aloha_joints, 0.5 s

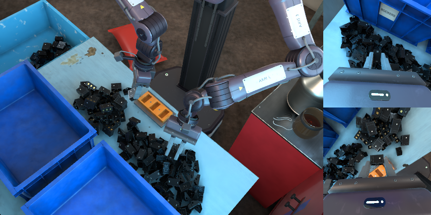R joints 91 2 -114 89 -69 -14 42, 467 31 126, 26 -6 -96, -68 -72 -14, 41. L joints 25 53 -45 100 -34 -50 -78, 566 277 94, 59 10 -80, 25 -96 7, 22. Torso joints 770. Base. Camera 950 458 1043, -45 -29 -85, -61 79 6
[0.431, 0.918, -0.793, 1.746, -0.585, -0.881, -1.368, 0.20, 1.587, 0.028, -1.984, 1.550, -1.204, -0.249, 0.731, 0.37, 0.770, 0.000, 0.000, 0.000]

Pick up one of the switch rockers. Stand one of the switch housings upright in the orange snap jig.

[0.439, 1.078, -0.769, 1.913, -0.972, -0.608, -1.478, 0.00, 1.424, 0.229, -1.834, 1.583, -0.975, -0.188, 0.871, 0.01, 0.770, 0.000, 0.000, 0.000]
